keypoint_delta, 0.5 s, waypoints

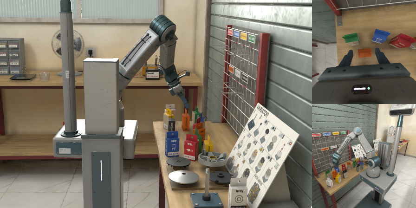R 168 528 2123, 49 87 4, 7 0 -100, 69. Base. Camera 674, 0 24 97, 100 -1 0

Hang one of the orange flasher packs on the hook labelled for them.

R498546500503499499503498499 B500500500
